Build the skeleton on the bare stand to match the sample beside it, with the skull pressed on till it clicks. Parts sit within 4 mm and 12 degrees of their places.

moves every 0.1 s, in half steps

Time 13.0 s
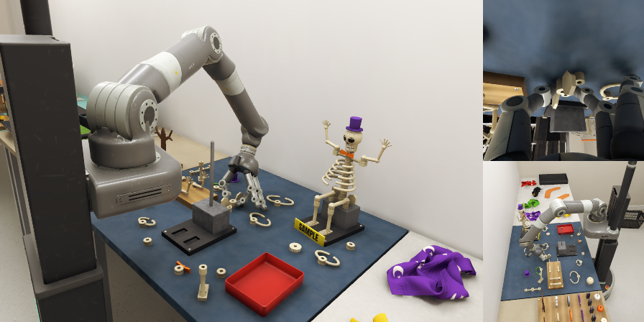C522 R503652542476585453587496450021t500476675i530612668m500520677r470612668e475520526

R501474498500504500500i500497502m500479492r500497502
R500446496500510500500i500498501
R498418487500524500500r500499500
R496396478500542500500
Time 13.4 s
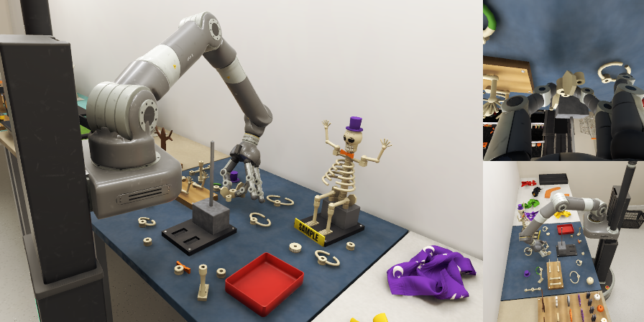C522 R503638540471585457579496438021t500476675i530604673m500520677r470605672e474510523

R497388467500552500500
R498388458499556502500
R493390453499558502500
R493390449499560502500
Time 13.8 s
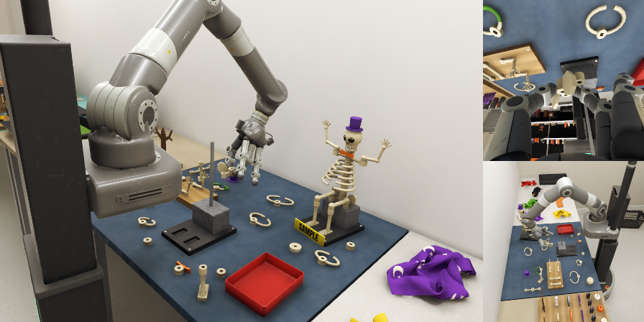C522 R502613531456586474545496411021t500476675i530603673m500520677r470602674e474489509

R491392445498560504500
R488394441498558504500
R487396441499558502500
R480398439499558502500
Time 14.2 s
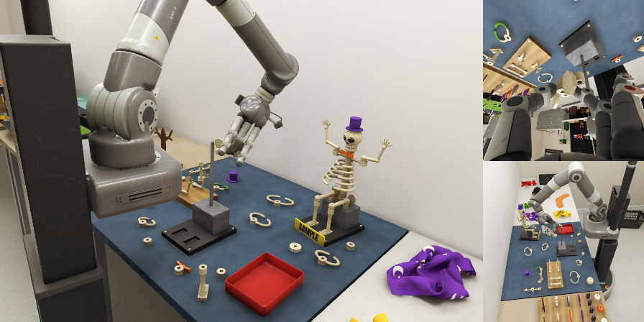C522 R499590519449586497501497400021t500476675i530603673m500520677r470602674e468469489

R475410441498552504500
R473424445498546504500e453448402
R468436446499540502500
R459450446499530502500
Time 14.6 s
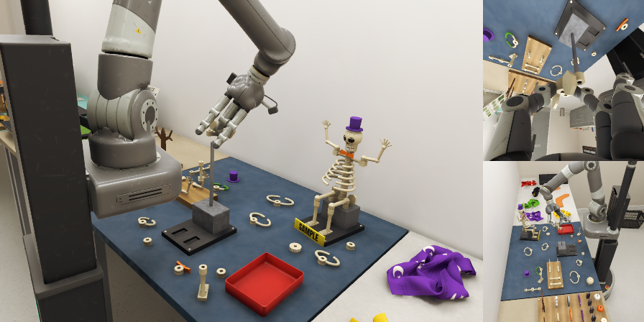C522 R492574507450585515467498406021t500476675i530603673m500520677r470602674e457456464

R460466447499522502500
R476498469
R491524491496502503500
R499524502
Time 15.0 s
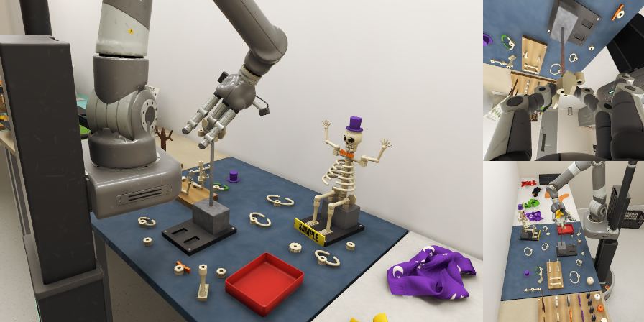C522 R487574502451585518460496409021t500476675i530603673m500520677r470602674e453453451

hold
hold
hold
hold
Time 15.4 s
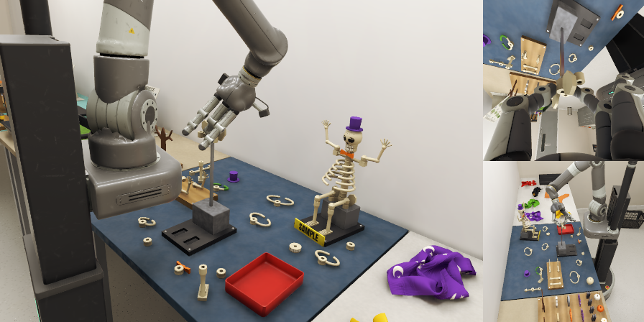C522 R487575501450585518460496408021t500476675i530603673m500520677r470602674e454453453

R502502501503502499500
R504506497503504499500
R504508497
R502510501
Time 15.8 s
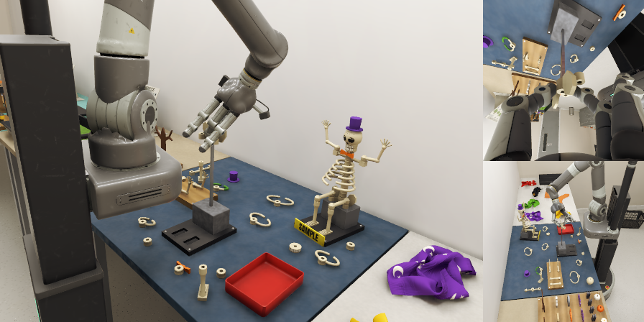C522 R488576501451585520458497409021t500476675i530603673m500520677r470602674e454453453

R499510502
R498510499
R500510500
R500510500
